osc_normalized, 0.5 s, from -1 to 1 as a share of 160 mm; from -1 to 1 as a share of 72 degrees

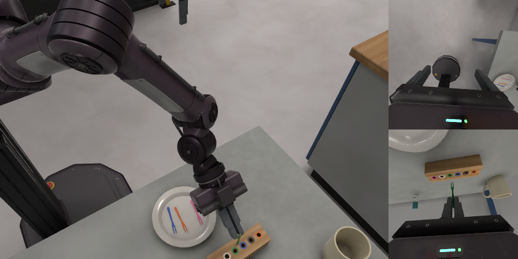R 330 -653 124, 1 -76 -65, 100 -3 4, 5. L 506 -86 310, 0 0 -100, 0 -100 0, 110. Camera 110 -820 806, 34 52 -78, 84 -54 1

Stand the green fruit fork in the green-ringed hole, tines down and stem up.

[-0.007, -0.016, -0.060, -0.004, 0.030, 0.015, 1.00, 0.000, 0.001, 0.000, 0.000, 0.000, 0.000, -1.00]
